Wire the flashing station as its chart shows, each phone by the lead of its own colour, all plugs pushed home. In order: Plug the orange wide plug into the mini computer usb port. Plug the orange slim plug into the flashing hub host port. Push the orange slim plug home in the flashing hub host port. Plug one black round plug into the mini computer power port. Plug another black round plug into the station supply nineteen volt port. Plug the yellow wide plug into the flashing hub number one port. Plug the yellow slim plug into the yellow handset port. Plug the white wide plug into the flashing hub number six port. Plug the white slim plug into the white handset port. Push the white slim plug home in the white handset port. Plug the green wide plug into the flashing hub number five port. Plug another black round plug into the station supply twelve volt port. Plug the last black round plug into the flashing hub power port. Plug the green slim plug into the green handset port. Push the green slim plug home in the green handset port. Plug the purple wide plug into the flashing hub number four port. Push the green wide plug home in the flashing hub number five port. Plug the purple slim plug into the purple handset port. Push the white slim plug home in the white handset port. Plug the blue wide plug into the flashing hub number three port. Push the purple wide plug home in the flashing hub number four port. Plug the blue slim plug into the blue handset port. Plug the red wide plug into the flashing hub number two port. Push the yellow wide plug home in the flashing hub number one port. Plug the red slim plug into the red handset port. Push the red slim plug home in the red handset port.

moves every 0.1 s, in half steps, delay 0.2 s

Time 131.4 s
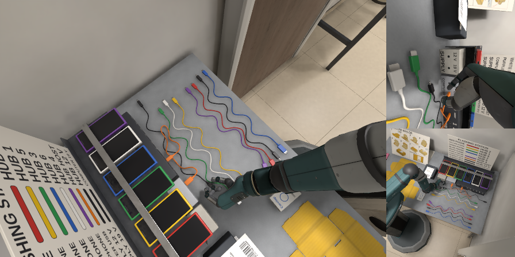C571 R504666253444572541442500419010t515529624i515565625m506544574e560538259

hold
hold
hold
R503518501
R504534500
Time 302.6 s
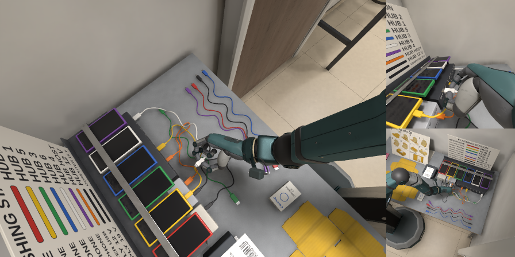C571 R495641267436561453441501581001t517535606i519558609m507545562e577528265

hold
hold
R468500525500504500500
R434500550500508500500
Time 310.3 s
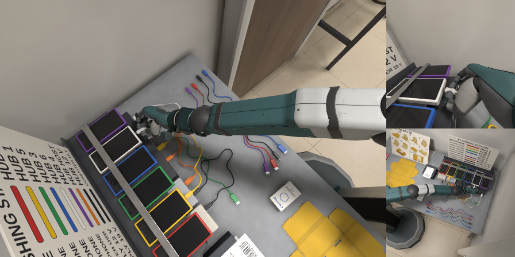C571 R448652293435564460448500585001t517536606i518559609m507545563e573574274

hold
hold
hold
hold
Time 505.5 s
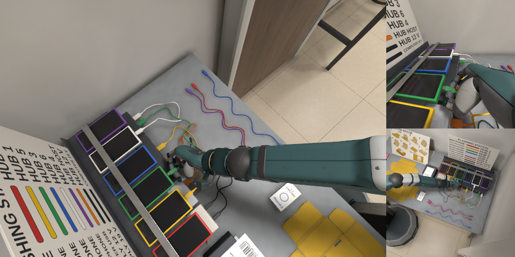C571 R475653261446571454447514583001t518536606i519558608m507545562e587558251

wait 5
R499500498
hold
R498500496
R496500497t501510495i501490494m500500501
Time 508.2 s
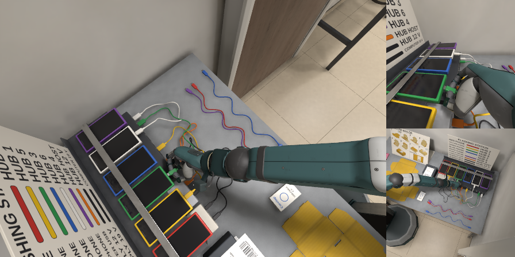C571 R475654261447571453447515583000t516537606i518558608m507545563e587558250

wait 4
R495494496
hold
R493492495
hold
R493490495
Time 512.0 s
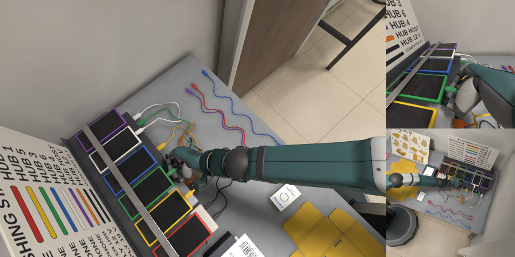C571 R474653260448571453446515583000t516537605i518558609m507545563e587558250

R489488492
hold
hold
hold
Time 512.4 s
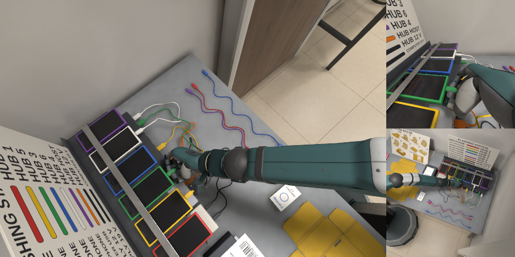C571 R473652260448571453446515583000t516537605i518559609m507545563e587558250

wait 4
R489488492
R488488491
hold
R487488489
hold
hold
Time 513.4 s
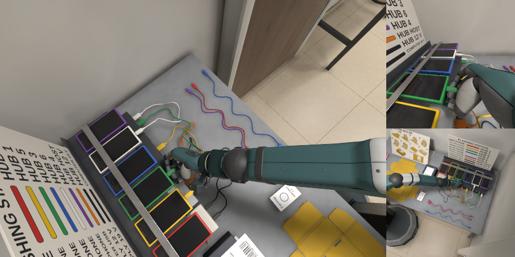C571 R473652260448571453446516583000t515538605i518559609m507545563e587559250

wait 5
R493492495
R495494498
R497498499
R501500502
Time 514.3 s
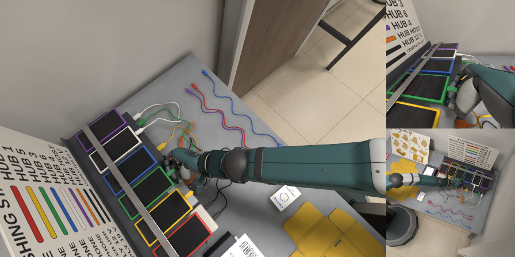C571 R473652259448571453446516583000t514538604i518559609m507545563e587559250

hold
Rt505516491
R498498501500500500500t504511494i503485490m500500502
R496500502t503501499i501495496m500499506
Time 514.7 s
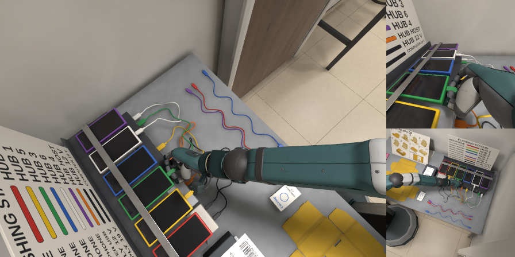C571 R473652259447571453446515583000t515538605i519559609m507545563e587558250

Rt503494502i500502499m500497508
Rt503494502i500504499m499499509
Rt502494502m499500508
R500500500i499503500m499501507
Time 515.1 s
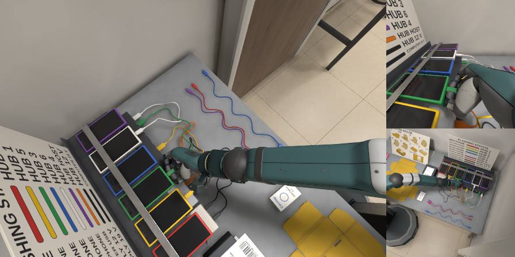C571 R473652260447571453446515583001t516536605i518559608m507544567e587559250

Rt500499500i500501500
R499502498m500501504
Ri500499500m500501503
hold
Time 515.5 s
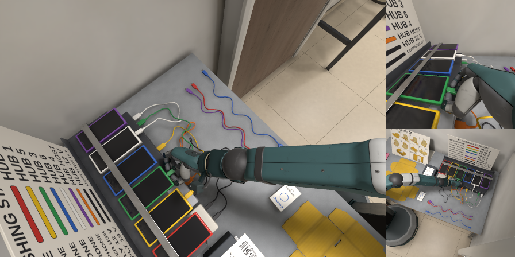C571 R473652260447571453446515583008t518531607i518564608m506543575e587559250

hold
R501490502
R505480504m500501501
R509470509500502500500
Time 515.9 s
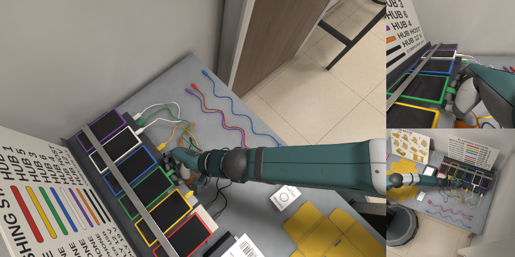C571 R473652260447571453446515583007t518531606i518563608m506543576e587559250

R513462511m500500498
R519456514500502500500
R523454517500504500500
R529458523500504500500m500500499
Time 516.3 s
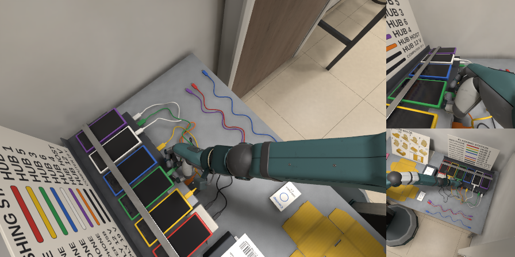C571 R475646262447571454447514584007t518531606i518563608m506544576e588552251

R533464527500504500500
R538472532500506500500
R538478532500506500500
R524488519
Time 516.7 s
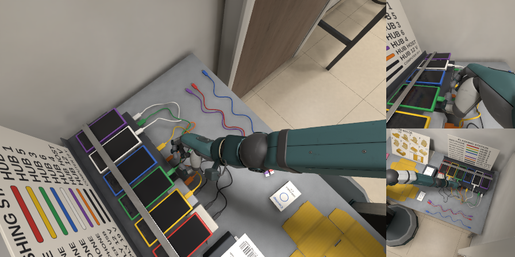C571 R481638267445571456450514585007t518531606i518563608m506544575e590541253

R508496507
hold
hold
hold
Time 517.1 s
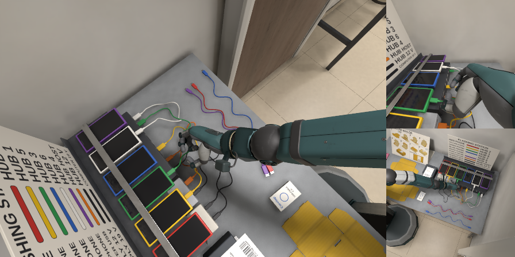C571 R485635270444571457451514586007t518531606i518563608m506544575e592535255

Rt500497504i499504506
Rt500486514i497517515
Rt501474518i497533517
Rt499464513i498537509
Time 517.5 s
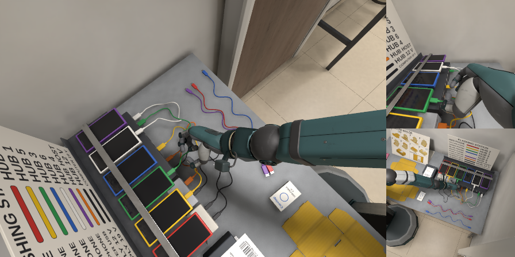C571 R485636270444571457451514586009t518530608i517565611m506544575e592535255

Rt499470504i500525501
Rt497481499i501512498
Rt498491498
hold
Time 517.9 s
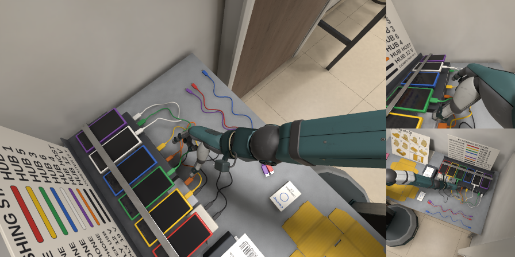C571 R485636270444571457451514586065t517494624i515603624m506544575e592535255

hold
Rt500512501i500493502
Rt500517502i500488502
Rt500516501i500488501
Rt500513500i500487500
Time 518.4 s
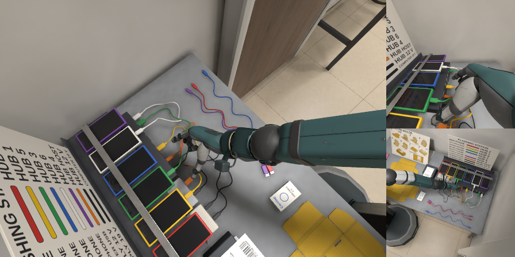C571 R485636270444571457451514586065t516493624i515603625m506544575e592535255

Rt500512500i500489500
Rt500507500i500488500
Rt500507500i500489500
Ri500495500
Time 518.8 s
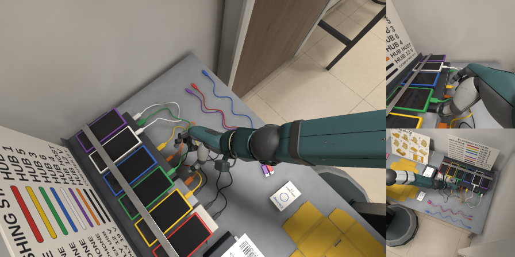C571 R485636270444571457451514586039t516511624i515586625m506544575e592535255

Ri500496500
Rt500502500
Rt500502500i500495500m500500499
Rt500511498i501486498m500500497
Rt500505499i500495499m500500499
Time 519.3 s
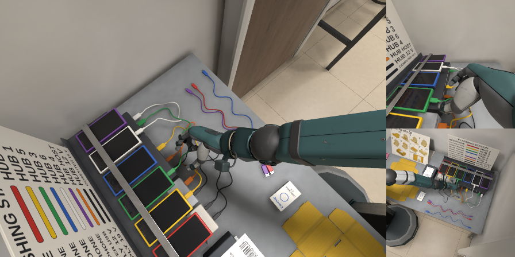C571 R485636270444571457451514586030t515515624i515578625m506544575e592535255

Rt500499500i500503500m500500501
Ri499508501
hold
hold
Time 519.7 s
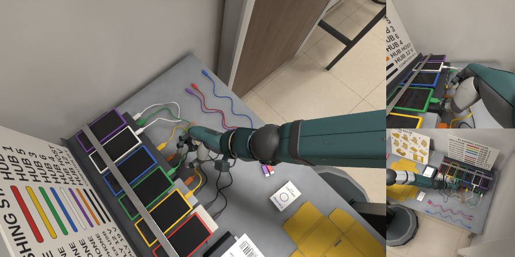C571 R485636270444571457451514586021t515521623i516571625m506544573e592535255

R489528492517484502500t500508500i500493500
R478554485533472502500t500513500i500488500
R483550486526476502500i500488500
R492520493t500503499i500496499
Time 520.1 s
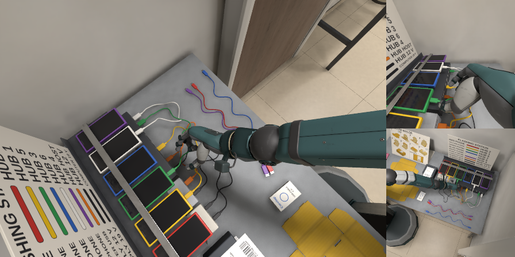C571 R485636270444571457451513586028t515517624i515576625m506544574e592537254

Rt501513497i502486496m500500498
R503498501500500500500t500501499i500496499m500499500
Rt501513496i502486496m500500498
Rt502520492i503480492m500500497
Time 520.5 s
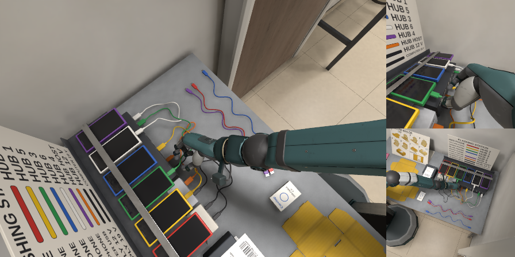C571 R482643268449577461440500580009t516529623i516564624m506544574e590543254

R500498500t500499501i500502501m500500501
Rt500505499i500497499m500500499
Rt499491503i498510503m500500502
Rt499493503i499508503m500500501
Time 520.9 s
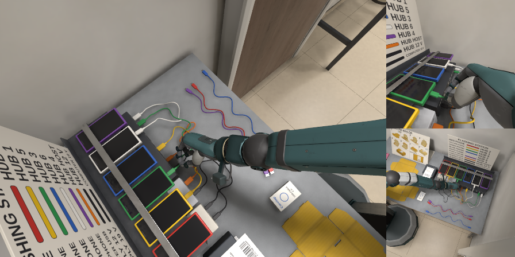C571 R482644268449577461440500580000t516540621i517551621m506544572e590543254

hold
Rm500500501
hold
R501500497
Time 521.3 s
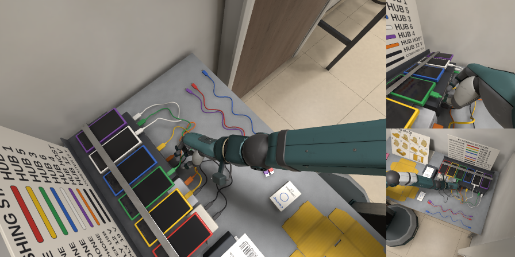C571 R482644268449577461440500580004t515533624i516561625m506544574e590543254

hold
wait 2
R496506497
R493512492500498500500
R492516489
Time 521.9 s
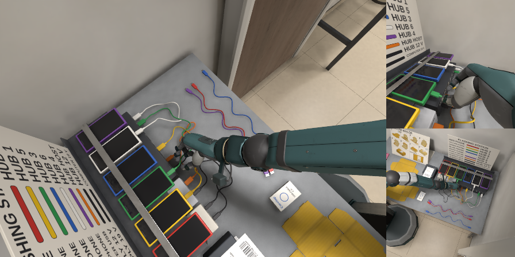C571 R482644268449577461440501580006t515532625i516561625m506544574e590543254

R492514489
R493514492500498500500
R495512496
R496512497
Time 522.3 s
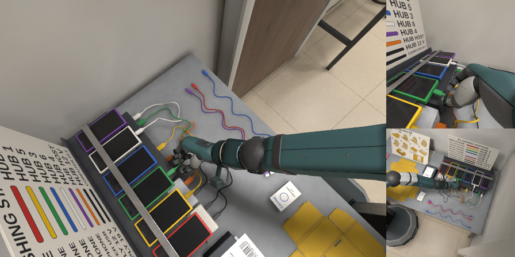C571 R481646266450577460439501579006t515532625i516561625m506544574e589546253

R498512496
hold
hold
hold
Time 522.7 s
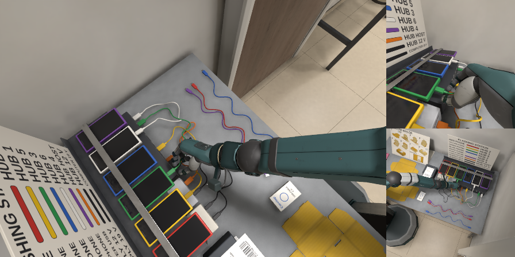C571 R480649265450577460438501579006t515532625i516561625m506544574e588549253

Rt500506500i500495500
hold
Rt500502500i500499500
Rt500507498i501493498m500500499
R500500500t500501500i500498500m500499500
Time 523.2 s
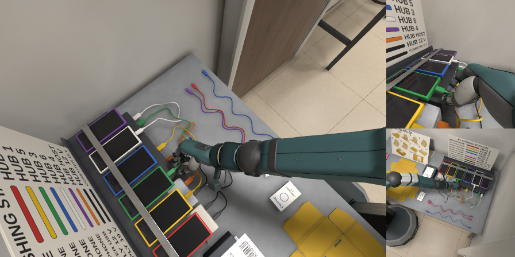C571 R480649265450577460438501579001t515535625i516559626m506544574e588550253

Rm500499500
Rt500499500
Rt501506498i501494498m500500499
Rt500499500i500500499m500501500
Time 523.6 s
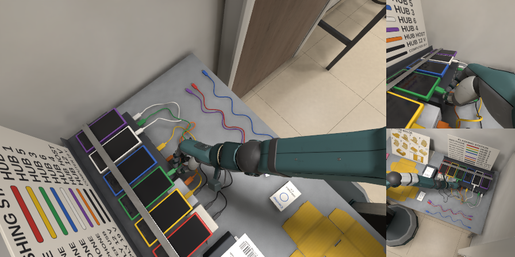C571 R480649265450577460438501579000t515538624i516556626m506543574e588550253

Rt500499501
R498498501i500501500
R496498500
hold
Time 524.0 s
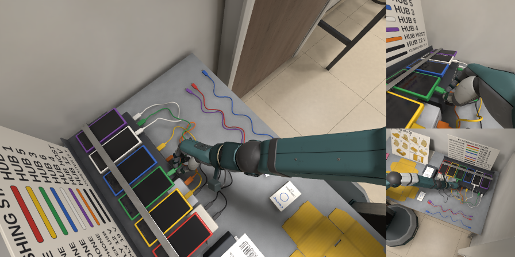C571 R480649265450577460438501579000t515538624i516556625m506544574e588550253

R497500499
R497500499
R496500497
R497500495t500500499
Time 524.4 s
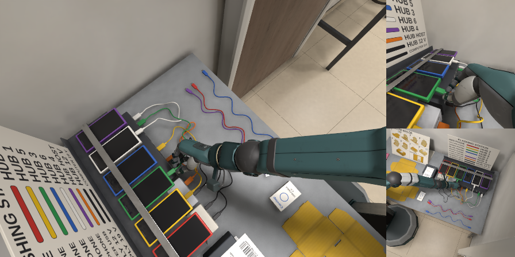C571 R479649265450577460438501579000t515537625i516557625m506544574e588550252

R496500493500498500500
R494500494i500499500
R493500492
R493500492
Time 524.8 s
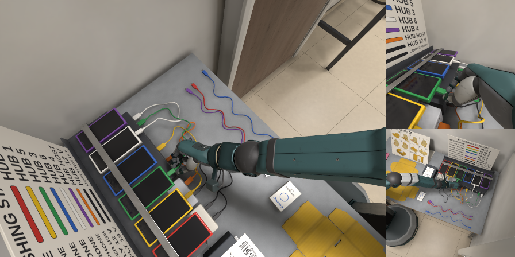C571 R479649265450577460438501579000t514537624i516557625m506544574e588550252

R493500492t502502500i500497500
R493500492t503502500
R494500494t504503500i501496499
Ri501495498
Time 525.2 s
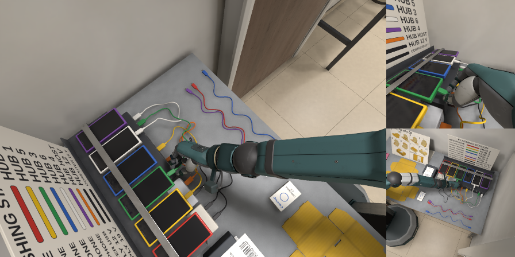C571 R478649264450577460438501578001t513536624i516559626m506544574e588551252

R499500498t503504499i501494498
Rt502505499i501494498
Ri501493498
hold
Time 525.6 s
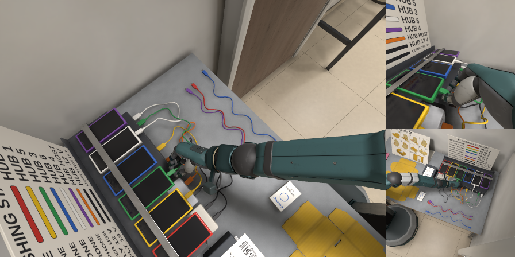C571 R477649263450577459437501578001t515535625i516559626m506544574e588552252

Rt501506499i501492498
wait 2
Rt501507498i501491497
hold
Ri502490497
R500500500t501508498
R505500504t501508497
R507498508t501502498i501496497
R507498508t500501497i500497496
R508500507500502500500t499500497i500498496
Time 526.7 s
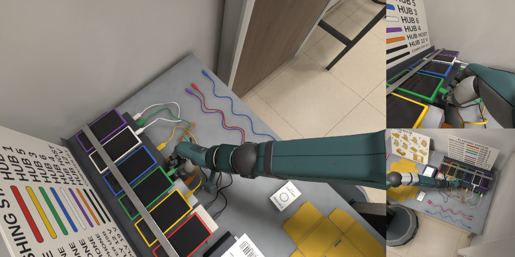C571 R478649263450577460438501578001t516535625i516558626m506544574e588552252

R507500505i500499498
R505500504t499500499i500500499
R505500504t500501500i500502501
R505500504t500505500i500499501m500500497
